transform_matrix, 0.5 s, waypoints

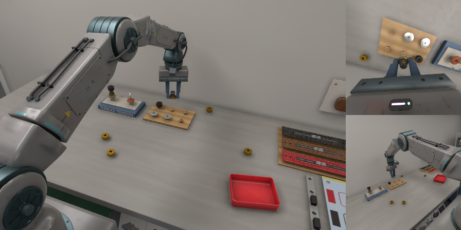R 750 -49 909, -1 -1 -100, -38 92 0, 29. Base. Camera -73 -326 1435, 77 26 -58, 33 -94 3
matrix: -0.925 -0.380 -0.008 0.750 -0.380 0.925 -0.008 -0.049 0.010 -0.004 -1.000 0.909; gripper: 0.029
base: 0.000 0.000 0.000

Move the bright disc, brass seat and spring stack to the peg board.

matrix: -0.925 -0.380 -0.007 0.750 -0.380 0.925 -0.007 -0.049 0.009 -0.004 -1.000 0.877; gripper: 0.023
